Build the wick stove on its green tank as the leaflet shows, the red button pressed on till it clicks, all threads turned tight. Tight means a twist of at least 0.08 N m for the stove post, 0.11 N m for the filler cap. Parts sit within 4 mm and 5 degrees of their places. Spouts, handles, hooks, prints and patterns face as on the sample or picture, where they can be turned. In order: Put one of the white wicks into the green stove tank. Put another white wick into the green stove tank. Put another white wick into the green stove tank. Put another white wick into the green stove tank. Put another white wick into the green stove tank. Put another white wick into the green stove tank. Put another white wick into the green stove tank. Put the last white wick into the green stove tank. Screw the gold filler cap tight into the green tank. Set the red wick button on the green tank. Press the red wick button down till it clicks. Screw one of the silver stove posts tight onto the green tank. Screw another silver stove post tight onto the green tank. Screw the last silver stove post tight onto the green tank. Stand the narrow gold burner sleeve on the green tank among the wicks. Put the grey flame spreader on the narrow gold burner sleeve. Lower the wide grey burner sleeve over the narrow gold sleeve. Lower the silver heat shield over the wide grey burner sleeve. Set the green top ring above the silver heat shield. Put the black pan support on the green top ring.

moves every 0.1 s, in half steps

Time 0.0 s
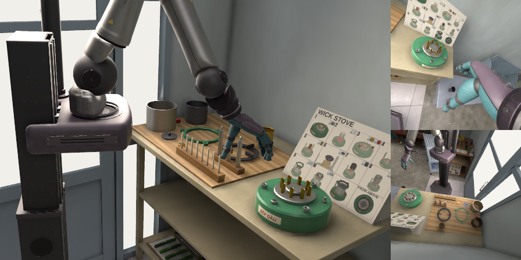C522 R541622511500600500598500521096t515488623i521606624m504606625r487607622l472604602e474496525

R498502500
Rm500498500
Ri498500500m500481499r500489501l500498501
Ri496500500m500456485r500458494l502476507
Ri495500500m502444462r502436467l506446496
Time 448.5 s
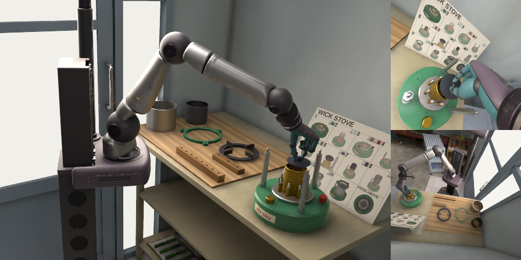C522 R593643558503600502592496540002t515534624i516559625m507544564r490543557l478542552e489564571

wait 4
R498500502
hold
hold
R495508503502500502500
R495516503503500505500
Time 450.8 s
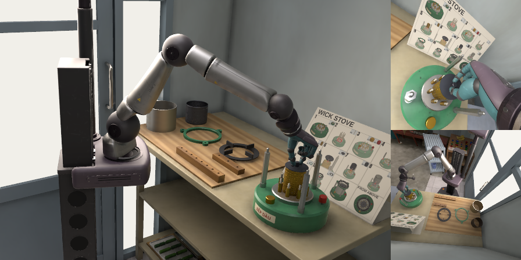C522 R593648559500600503592499540006t515532624i516561625m507544565r490543557l479542552e491566571

R495466503m500498504r500498504l500498504
R491454515500498500500m500498504r500500504l500499503
R483452533500494500500t500499500m500498504r500498506l500500503
R473458568500488500500m500500502l500500503
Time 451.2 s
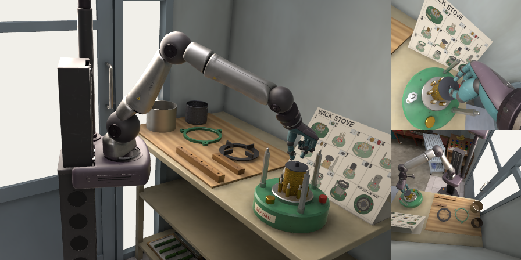C522 R592642560500600503591499541012t515527624i515566625m507542569r490542561l478540555e488564572

R461468598500482500500m500500502l500500502
R450482623500480500500m500500502r500500502l500500502
R445492636500478500500
R442498642498478500500m499501502
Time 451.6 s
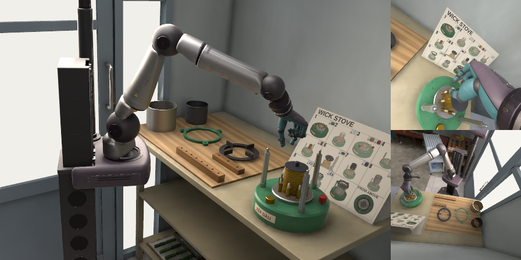C522 R586637575500600503587499549012t515527624i515566625m507542571r490540566l478540558e481559578

R442502643500478500500l501499501
R442502643500478500500
R442504642500478500500m500501501
R442504642500478500500m500501501
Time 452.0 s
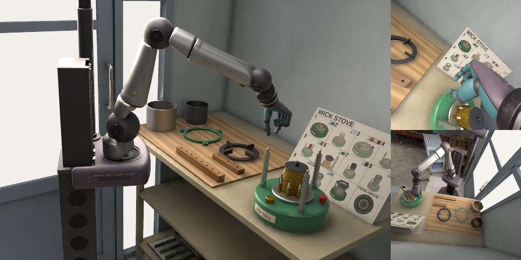C522 R576637600500600502580499560012t515527624i515566625m506542573r490540566l479539559e474556584

R442504642500476500500
R442504642500476500500m500501501
R442504642500478500500
R442504642500478500500
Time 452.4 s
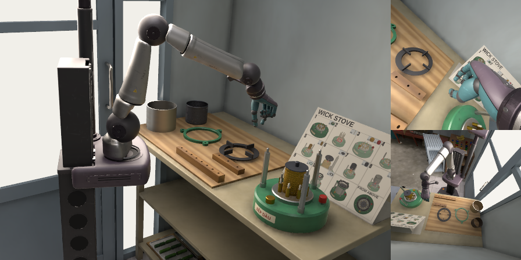C522 R568638623500600502572499570013t515527624i515566625m506543574r490540566l479539559e470554588

R442504642500478500500
R442504642500478500500
R442504642500478500500
R442504642500478500500
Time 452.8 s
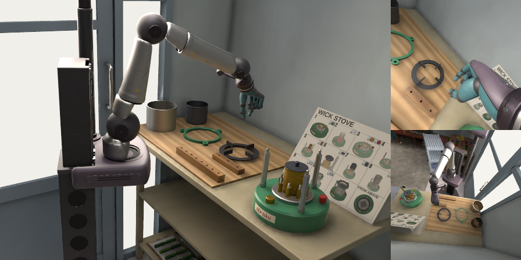C522 R559638646500600501563499578013t515527624i515566625m506544574r490540566l479539559e468554592

R442504640500478500500
R440504639500478500500
R442504640500478500500
R442504642500476500500e519510547
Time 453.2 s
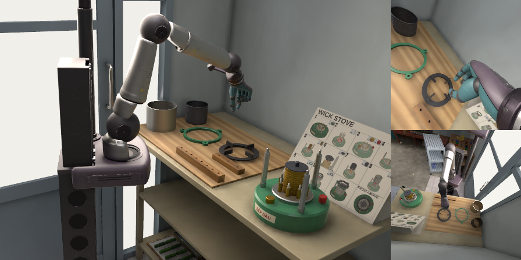C522 R551639665499600501554500584013t515527624i515566625m506544574r490540566l479539559e471555596

R442504642500476500500
R442504642500478500500
R442504640500478498500
R442504640502478498500
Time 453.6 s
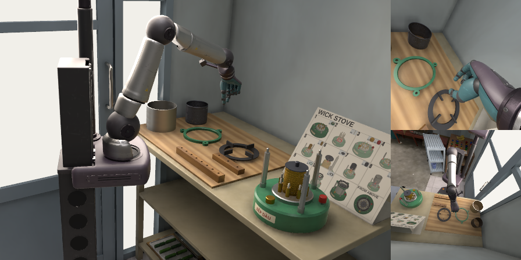C522 R541640691499600500542501591013t515527624i515566625m506544574r490540566l479539559e475557605

R440502639502478498500
R440502639502478500500
R440504639500478500500
R442504640500478500500
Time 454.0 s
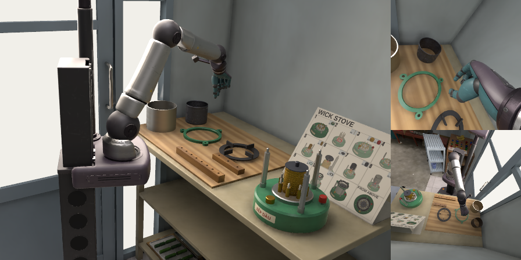C522 R532640714499600500531500595013t515527624i515566625m506544574r490540566l479539559e480562616

R442504640500478500500
R442504640502478498500
R442504640502478498500
R442508640500478498500
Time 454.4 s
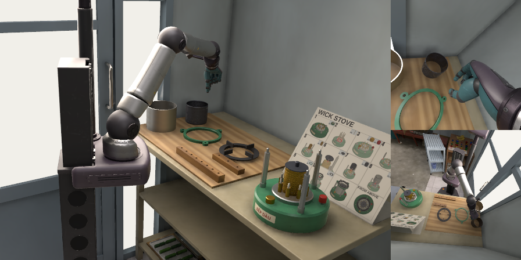C522 R524640736500600500519500598013t515527624i515566625m506544574r490540566l479539559e483570631

R443512638500478500500
R447522628500478500500
R452530611502482500500
R464538579502486498500
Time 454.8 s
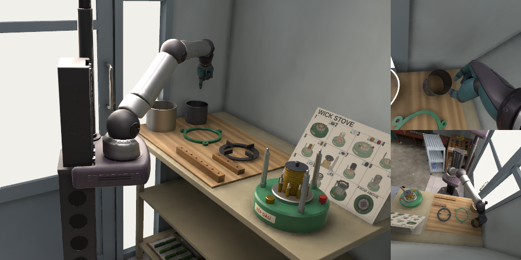C522 R515643757500600499507501600013t515527624i515566625m506544574r490540566l479539559e484585648

R479538547502490498500
R490528520
hold
hold
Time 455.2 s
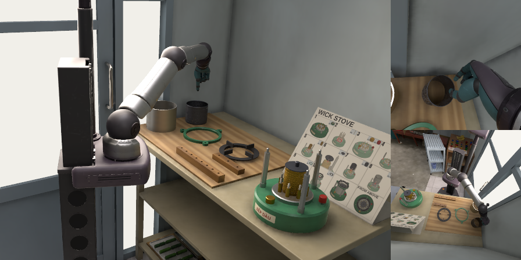C522 R513648764500600500503500600013t515527624i515566625m506544574r490540566l479539559e484591653

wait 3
R499500496
R499500494
hold
hold
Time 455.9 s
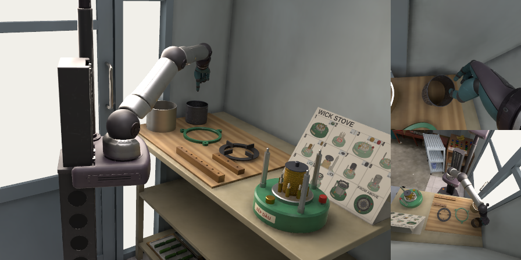C522 R513648763500600500502500600013t515527624i515566625m506544574r490540566l479539559e484591653

hold
hold
Rt500498501i500504501m500500501
Rt500484502i500520500m499503510r500499505l500500502
Rt499462498i500538495m498527535r498509529l500500517
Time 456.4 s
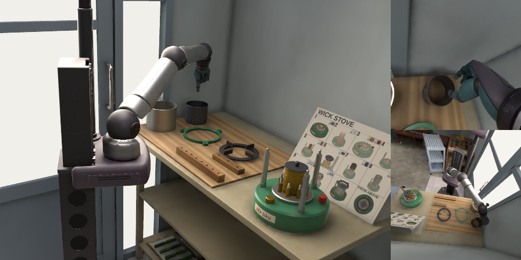C522 R513648763500600500502500600020t515523625i515572626m506544577r490540567l479539560e484591653

Rt500447487i504553484m497565538r495543547l497519540
Rt498455483i505543482m499579522r495575537l492561539
Rt500471483i503525487m500559502r496575514l488583509
Ri503511493r502548495l492563489
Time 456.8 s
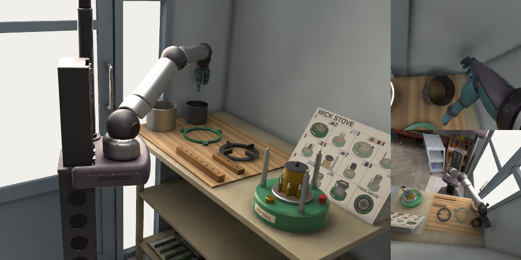C522 R513648763500600500502500600096t514467609i519627609m504623612r485614613l469607600e484591653

Rt501495495m500511495r503523490l499528483
Rr502511493l502509491
R497508495t501507507i501488510m500492508r501498503l503499502
R497524495t500509508i500496503m500498502r500497504l501499501
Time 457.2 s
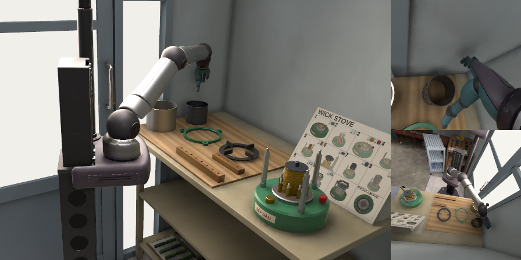C522 R513649763500600500502500600096t515467610i521625612m504625613r488627608l471621589e484591653

R497544495t500504503r500494505l501497503
R498560498t500502502i500495504m500495504r500495504l501497503
R496570497t500501501i500496504m500496504r500495504
R496574497t500502501i500495504m500495504r500496503l501497503
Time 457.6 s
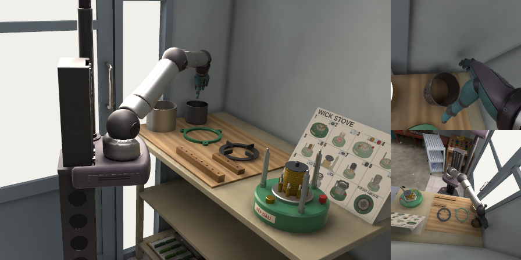C522 R513656763500600500502500600096t515471614i521621615m504622616r488621613l471618592e485592653

R496576497t500502501i500497502m500497502
R496576497t500503501l500499501
R496570497
R496556497t500502501
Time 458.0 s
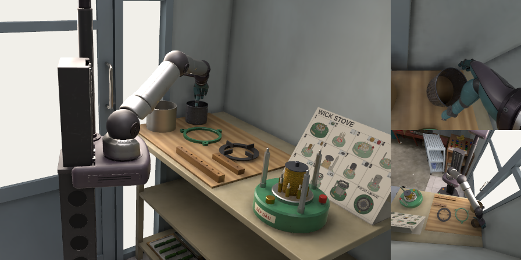C522 R512670763500600500502500600096t515475615i521618617m504619618r488619614l472616593e487595654

R498538498t500502501i500497501m500498501
R498520498t500501501i500499500m500499500
hold
Ri500502499m500501500
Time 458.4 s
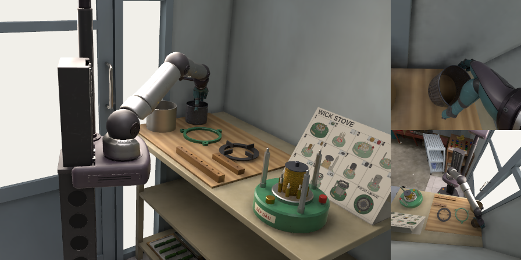C522 R512673763500600500502500600096t515476616i521617617m504618618r488619614l472616593e488597655

hold
hold
Rt500505503i500495503m500494503r500495503l500496504
hold
Ri500495503m500494503r500496503l500495504
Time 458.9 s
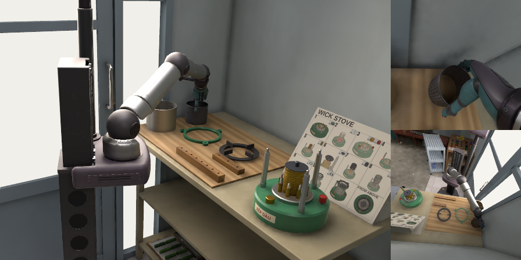C522 R512673763500600500502500600096t515479618i521614619m504614620r488615616l472613596e488597655

Ri500496503m500496503r500496503l500495503
Rt500497498i500501500m500496503r500496503l500496503
Rm500496503r500495503l500495504
Ri500501499m500495502r500494503l500495504
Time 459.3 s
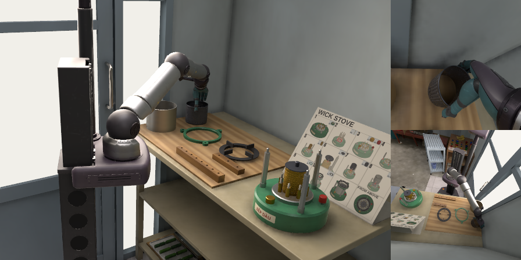C522 R512673763500600500502500600096t515478617i521614620m504609624r488610620l472607601e488597655

Rt500498499m500495501r500494502
Rt500501500i500498501m500499500r500496501
Rt500507503i500494502m500498500
Rt500515506i500490504m500497501
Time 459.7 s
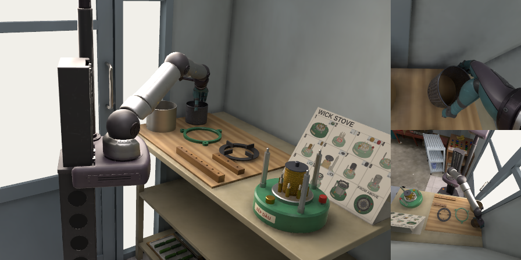C522 R512673763500600500502500600096t515480618i521611621m504607624r488605622l472603603e488597655

Rt500518506i500490504m500494501
Rt500514504m500493501
Rt500514503i499487505m500488502r500497500l500499501
Rt499512502i499485505m500487502r500496501
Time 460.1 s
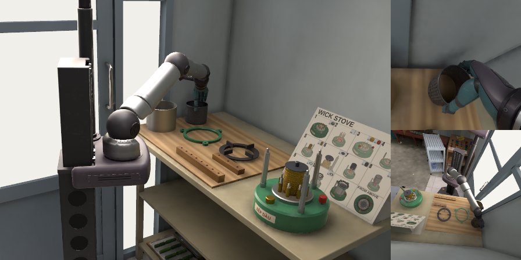C522 R512673763500600500502500600096t517485621i521613621m504609625r488605621l472602604e487597655

R498502498i499484505
Rt497511502r500496501
hold
R499500496
R499486496t496512502m501488501r501497501
R502470492500502500500
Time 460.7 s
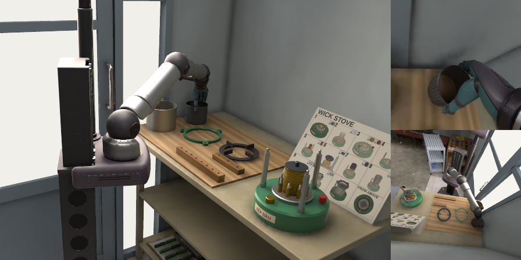C522 R512673763500600500502500600096t516485621i521611621m503608625r487604622l472602604e488597655

R509450473500506500500
R518438449500510500500
R531438416500516500500t496511502
R541442392500518500500
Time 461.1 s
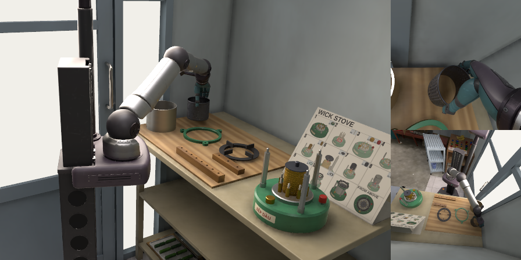C522 R515665757500600500507500600096t516485621i521611621m504608625r488604622l472602604e487588649

R547450375500520500500
R550456367500520500500
R551460363500520500500
R551464363500520500500t496510502m501487502
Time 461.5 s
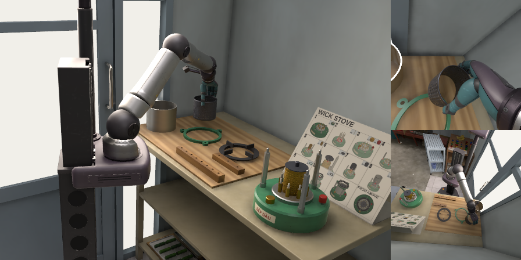C522 R523657737500600500518500598096t515484621i521611621m504608625r488604622l472602604e487574634

R549464361500520500500
R549464363500522500500
R549464363498522500500
R551466363498522500500
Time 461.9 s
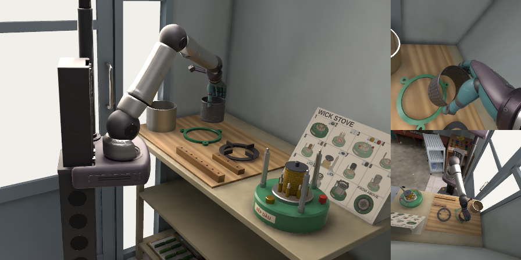C522 R531651716500600501529499596096t514484621i521610621m504608625r488604622l472602604e484565619

R551466363498520500500
R551466361500520502500
R551466361500520500500
R551464363500520500500t498510502i498486504
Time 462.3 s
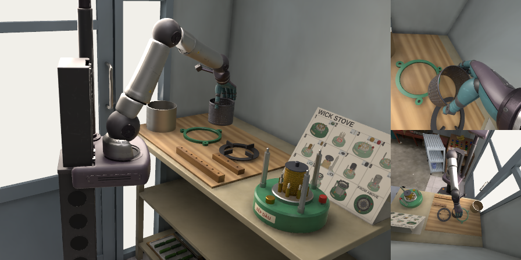C522 R538647697500600500539500592096t514484621i521610621m504608625r488604622l472602604e479559606

R551464363498522500500e455476448
R551464363498522500500e456478455
R551466361498522500500e457482459
R551466361500520500500e463486462
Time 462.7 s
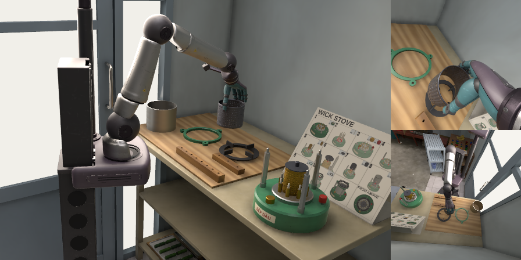C522 R548640673500600500551500586096t514484621i521610621m504608625r488604622l472602604e472555598

R551466361500520500500
R551466363500520500500
R551464363500520500500
R551466363500522500500t499510502
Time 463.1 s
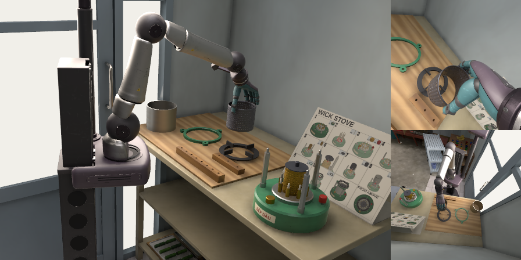C522 R556635652500600500560500580096t514484621i521610621m504608625r488604622l472602604e467554593

R551464363500522500500
R551464363500522500500
R551466363500520500500
R551466361500520500500
